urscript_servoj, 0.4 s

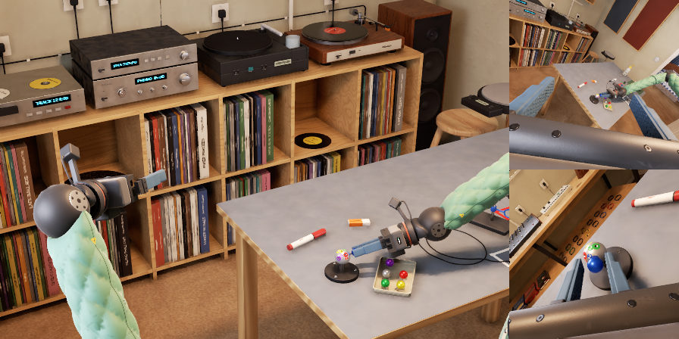R joints 61 97 -102 121 -101 -17 16, 580 -523 68, 83 44 -34, 30 -87 -39, 32. L joints 58 23 -21 92 -73 79 -20, 843 74 511, -1 -98 -20, -96 -5 29, 110. Torso joints 694. Camera 107 1154 1185, 37 -81 -45, -91 -41 -1
servoj([1.0691, 1.6859, -1.7872, 2.1088, -1.7707, -0.2958, 0.2814]) # right
rq_move(181) # right
servoj([1.0153, 0.4031, -0.3710, 1.6132, -1.2754, 1.3755, -0.3430]) # left
rq_move(0) # left
set_torso([0.694])

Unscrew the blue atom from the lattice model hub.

servoj([1.0414, 1.6830, -1.7648, 2.1070, -1.7572, -0.2985, 1.1692]) # right
servoj([1.0115, 0.4028, -0.3701, 1.6144, -1.2767, 1.3756, -0.3452]) # left
set_torso([0.696])
